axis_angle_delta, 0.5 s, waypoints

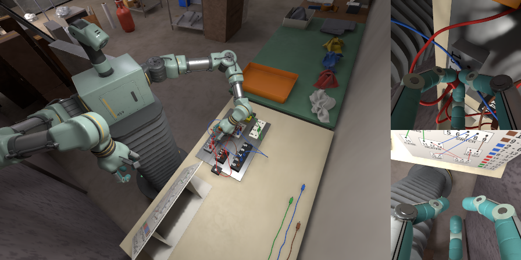R 437 -120 400, 0 0 -100, 0 -100 0, 23, tips 0 -19 146, 17 9 147, -17 10 147. L 348 340 71, -26 -56 -79, 32 72 -62, 8, tips 0 13 145, 11 -1 143, -11 -1 143. Base. Camera 806 -26 947, -53 28 -80, 58 81 -10

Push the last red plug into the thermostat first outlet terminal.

right position: 0.0 0.0 0.0; gripper: 2.3; thumb: 0.0 0.0 0.0; index: 0.0 0.0 0.0; middle: 0.0 0.0 0.0
left position: 0.2 1.0 0.5; gripper: 0.0; thumb: 0.0 -0.2 -0.1; index: -1.6 0.3 -0.9; middle: 1.6 0.3 -0.9
